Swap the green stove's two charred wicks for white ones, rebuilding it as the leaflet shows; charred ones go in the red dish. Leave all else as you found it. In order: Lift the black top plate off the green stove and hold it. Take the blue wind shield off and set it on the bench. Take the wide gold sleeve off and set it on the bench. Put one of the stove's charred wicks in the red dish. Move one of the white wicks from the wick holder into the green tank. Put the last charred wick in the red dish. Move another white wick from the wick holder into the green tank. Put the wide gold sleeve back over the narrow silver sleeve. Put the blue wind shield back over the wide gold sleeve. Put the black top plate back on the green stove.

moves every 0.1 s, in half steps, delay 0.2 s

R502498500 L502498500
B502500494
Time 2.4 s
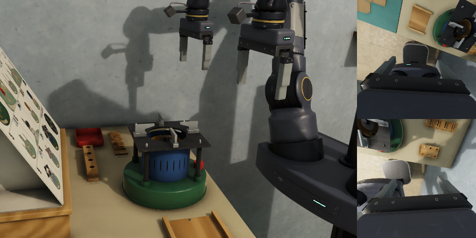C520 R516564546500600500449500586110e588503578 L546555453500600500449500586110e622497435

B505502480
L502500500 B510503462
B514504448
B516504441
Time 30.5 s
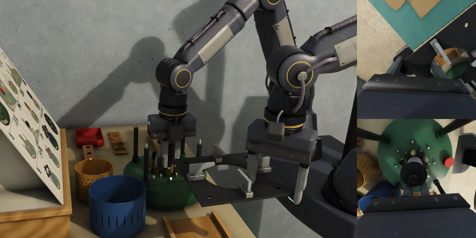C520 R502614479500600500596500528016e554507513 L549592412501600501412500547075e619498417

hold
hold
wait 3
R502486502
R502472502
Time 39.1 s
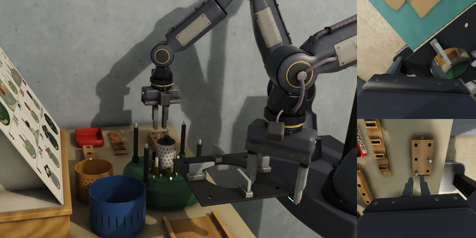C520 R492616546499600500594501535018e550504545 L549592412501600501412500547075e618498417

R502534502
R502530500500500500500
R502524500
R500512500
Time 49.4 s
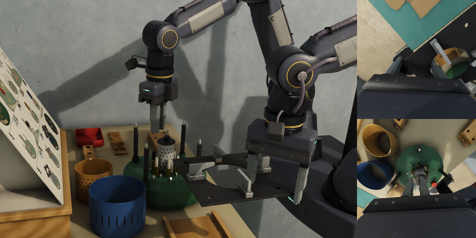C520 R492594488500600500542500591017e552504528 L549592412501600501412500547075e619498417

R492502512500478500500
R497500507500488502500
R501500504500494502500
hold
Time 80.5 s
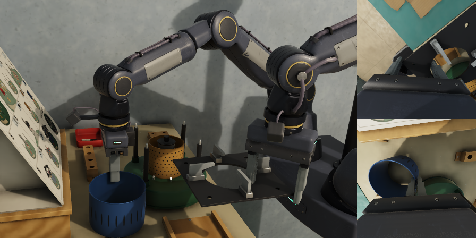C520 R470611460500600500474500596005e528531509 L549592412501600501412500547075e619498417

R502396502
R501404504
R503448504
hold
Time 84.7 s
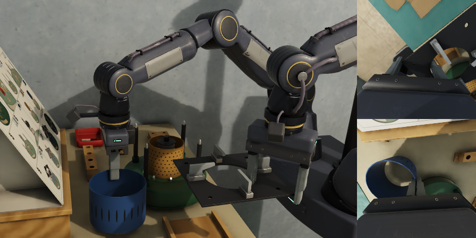C520 R469609460499600501473499596002e529530509 L549592412501600501412500547075e619498417

R503390504
R505392507
R514402520
R520416535
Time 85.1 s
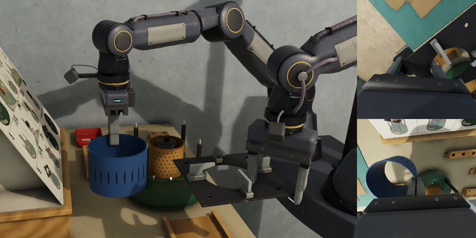C520 R470586460500600500473500596002e531526509 L549592412501600501412500547075e619498417

R531438551
R540462566500500500500
R548484581
R552500588
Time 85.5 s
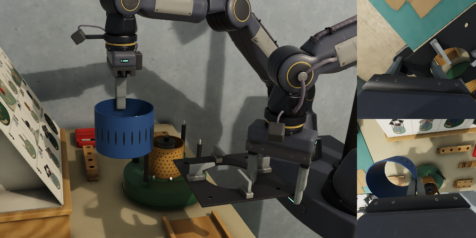C520 R475570468500600500473500596002e538516518 L549592412501600501412500547075e619498417

R554512592
R554516592
R554516588
R548514577
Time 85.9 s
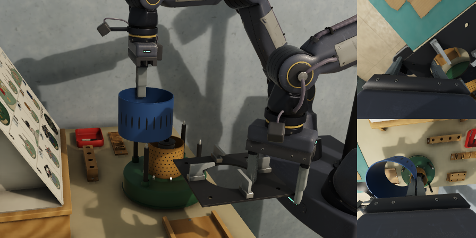C520 R485571487499600500473500596002e550504536 L549592412501600501412500547075e619498417

R534510557
R520506535
R511502516
hold
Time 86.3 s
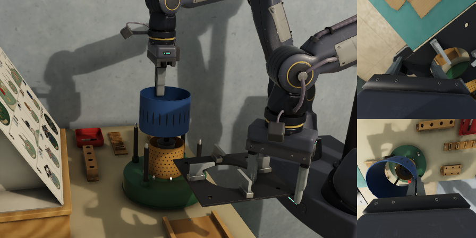C520 R494574501500600500473500596002e557500546 L549592412501600501412500547075e619498417

hold
hold
hold
R502498502
hold
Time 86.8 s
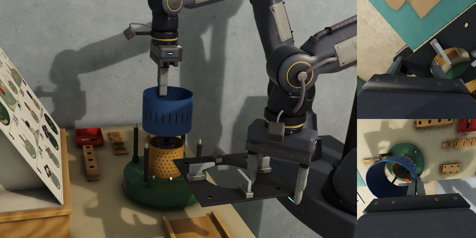C520 R495574503500600500473500596002e558500547 L549592412501600501412500547075e619498417

hold
R502508502
R502524502
R502548500
R502566500
R502574502
R502578502
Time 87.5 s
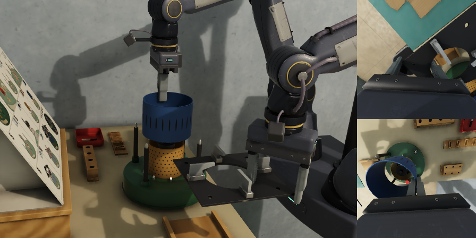C520 R495582503500600500473500596002e556501546 L549592412501600501412500547075e619498417

R502570502
R502556500498500500500
R502540502
R502526502
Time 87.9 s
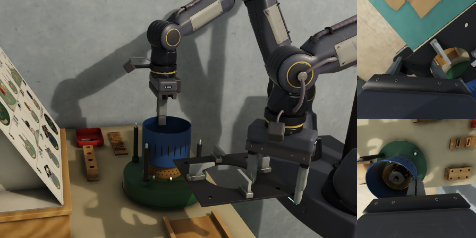C520 R495598503500600500473500596002e551503543 L549592412501600501412500547075e619498417

R502518500
R502514500
R502508502
hold
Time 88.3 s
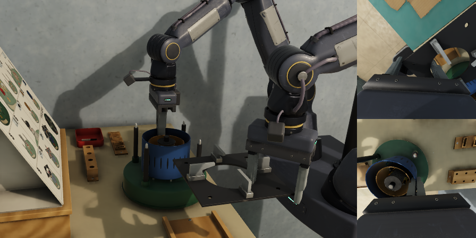C520 R495604503500600499473501596002e549504542 L549592412501600501412500547075e619498417

hold
R502498502
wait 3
R502500502500500500510
R502500502500500500506
hold
hold
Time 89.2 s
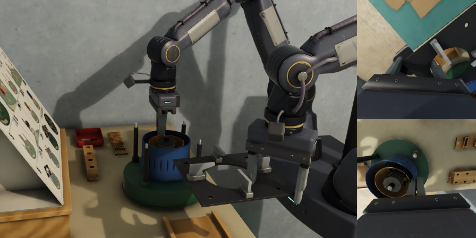C520 R495605503500600500473500596002e549504542 L549592412501600501412500547075e619498417

hold
hold
R500496500 L499496506
R502486502 L495496517
R502470502 L486496535
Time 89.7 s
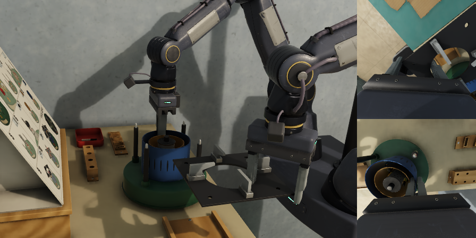C520 R495605503500600500473500596006e549504542 L549592412501600501412500547075e618498417

R502456502 L474496559
R501448508 L463496579
R502450522 L459496592
R505454542 L458498597
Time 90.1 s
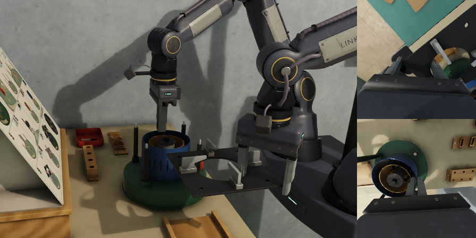C520 R495597503500600499473500596006e552503544 L543592423501600500412501547075e613498419

R508456568 L456498599503502504500
R509458586 L454496599
R510460592 L454496597
R510462594 L456498597
